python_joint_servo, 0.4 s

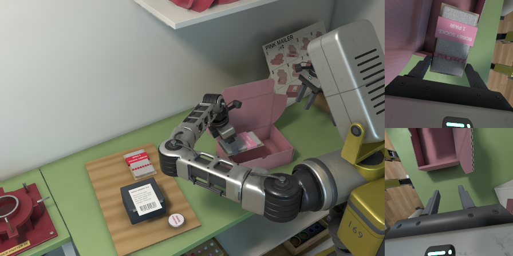R joints 92 43 -88 73 -74 84 -60, 539 -217 188, 0 31 -95, 100 0 0, 44. L joints 86 38 -89 88 -81 74 -41, 496 118 131, 0 -32 -95, -100 -1 0, 83. Torso joints 406. Base. Camera -439 636 1060, 72 -29 -63, -39 -92 -2
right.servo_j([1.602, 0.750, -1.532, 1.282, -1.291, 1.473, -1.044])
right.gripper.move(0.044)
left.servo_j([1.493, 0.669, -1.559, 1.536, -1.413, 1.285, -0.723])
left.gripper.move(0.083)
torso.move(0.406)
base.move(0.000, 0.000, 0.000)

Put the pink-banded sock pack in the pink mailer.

left.servo_j([1.409, 0.471, -1.587, 1.388, -1.487, 1.191, -0.686])
left.gripper.move(0.073)
